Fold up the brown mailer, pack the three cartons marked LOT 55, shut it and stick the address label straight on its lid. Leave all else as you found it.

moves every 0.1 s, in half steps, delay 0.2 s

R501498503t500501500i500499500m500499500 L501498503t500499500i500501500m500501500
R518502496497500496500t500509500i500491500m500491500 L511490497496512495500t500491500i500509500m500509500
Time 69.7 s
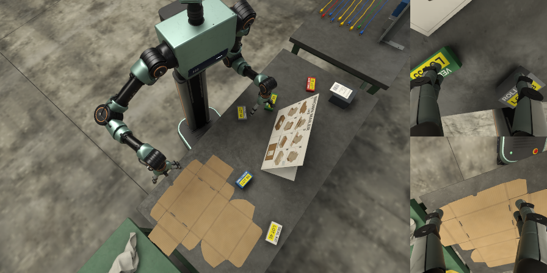C567 R439779321500600500583500556126t500425646i512574647m488574647e380719374 L573807432500600500417501443126t500575645i512426647m488426647e529764496

R545508487493498492500t500512500i500488500m500488500 L527480487488534487500t500488500i500512500m500512500
R576514478488496487500t500511499i500489499m500489499 L531472475482548482500t500489500i500511500m500511500
R598518471485496481500t500508499i500490499m500490499 L521470463480552481500t500492500i500511500m500511500
R609522466483496480500t500506500i500489500m500489500 L508470453481552479500t500494500i500511500m500511500
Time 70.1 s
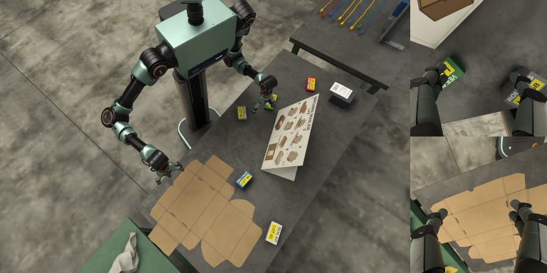C567 R448781317506600496582498558108t500437646i512561647m488561647e389732376 L577804428507599492408504462109t500563646i512438647m488438647e530764497

R610524464481496479500t500506500i500489500m500489500 L500470448481552479500t500494500i500511500m500511500
R615524464482496477500t500506500i500495500m500495500 L496472446480554478500t500494500i500504500m500504500
R613524463482496477500t500507500i500496500m500496500 L495476448480552478500t500493500i500504500m500504500
R615524464481496479500t500499500 L492478449480552481500t500497500i500500499m500500499
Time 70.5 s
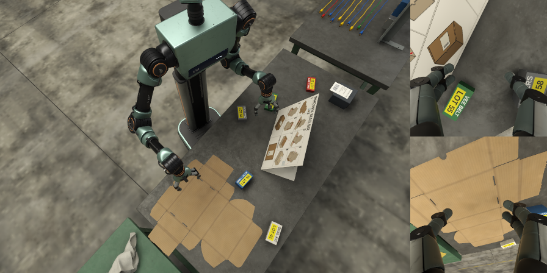C567 R470786310520597486579493560090t500444646i512550647m488550647e407747378 L578798418515596476401514495090t500556646i512449647m488449647e525764494

R615524464480496478500t500506501i500490500m500490500 L491480446480554481500t500495501i500508500m500508500
R613524463481496477500t500502500i500499500m500499500 L490480445481554479500t500499500i500502500m500502500
R614524462481496477500t500507500i500496500m500496500 L488482444481554479500i500502500m500502500
R614526462482496477500t500502499i500503500m500503500 L489482443479554480500t500486499i500510500m500510500
